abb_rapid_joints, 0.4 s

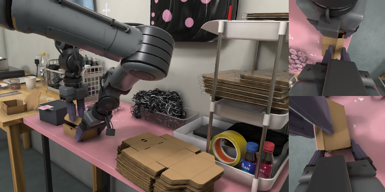R joints 68 40 -101 100 -39 0 52, 430 -47 19, 0 58 -82, 100 -1 0, 84. L joints 96 5 -117 101 -63 -2 94, 408 -6 87, 6 0 -100, -100 1 -6, 30. Torso joints 465. Base. Camera -92 -762 415, 74 62 -27, 65 -76 3
T_ROB_R: MoveAbsJ [67.6,39.6,-100.7,99.7,-38.5,-0.3,52.4], vmax, fine, tool0;
T_ROB_R: g_MoveTo 83.8;
T_ROB_L: MoveAbsJ [96.1,5.3,-116.6,100.7,-63.5,-2.1,93.9], vmax, fine, tool0;
T_ROB_L: g_MoveTo 30.0;
Set_torso [464.9];
Set_base [0.0,0.0,0.0];

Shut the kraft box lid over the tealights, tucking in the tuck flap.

T_ROB_L: MoveAbsJ [95.9,1.7,-120.2,108.5,-64.6,-22.7,104.9], vmax, fine, tool0;
Set_base [0.0,-0.1,0.0];
